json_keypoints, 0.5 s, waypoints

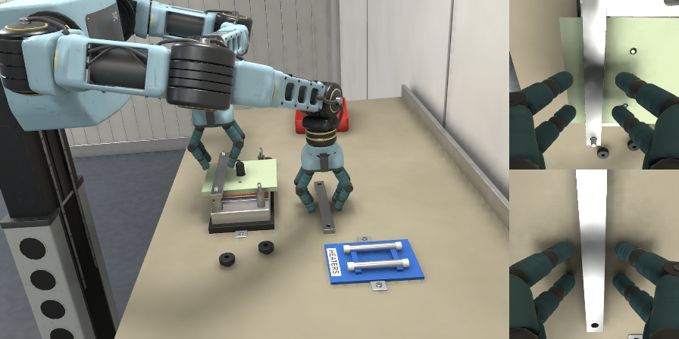R 521 -80 15, 0 0 -100, 100 1 0, 38, tips 18 -27 131, 19 27 131, -19 27 131, -19 -27 131. L 310 -42 110, 0 0 -100, 100 1 0, 37, tips 19 27 131, 19 -27 131, -19 -26 131, -19 26 131. Base. Camera 459 -1001 530, -7 90 -42, 99 4 -9
{"right": {"points": [520.8, -79.8, 135.0, 491.7, -80.2, 15.0, 549.6, -79.5, 14.9], "thumb": [18.5, -27.3, 130.8], "index": [18.6, 26.8, 131.0], "middle": [-18.6, 26.9, 131.3], "ring": [-18.6, -27.4, 131.4]}, "left": {"points": [310.2, -41.4, 230.3, 338.4, -41.3, 110.2, 281.2, -41.7, 110.4], "thumb": [18.6, 26.6, 130.9], "index": [18.6, -26.8, 131.2], "middle": [-18.6, -26.1, 130.8], "ring": [-18.6, 26.2, 130.6]}, "base": [0.0, 0.0, 0.000]}

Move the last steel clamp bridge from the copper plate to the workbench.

{"right": {"points": [520.6, -79.7, 133.8, 492.1, -80.2, 13.8, 549.0, -79.5, 13.8], "thumb": [18.5, -26.3, 130.7], "index": [18.6, 26.6, 130.9], "middle": [-18.6, 26.7, 131.2], "ring": [-18.6, -25.9, 130.4]}, "left": {"points": [309.7, -41.3, 202.9, 337.7, -41.2, 82.8, 280.9, -41.6, 83.0], "thumb": [18.6, 26.5, 130.9], "index": [18.6, -26.5, 131.2], "middle": [-18.6, -25.9, 130.9], "ring": [-18.6, 26.5, 130.7]}, "base": [-0.1, -0.2, 0.000]}
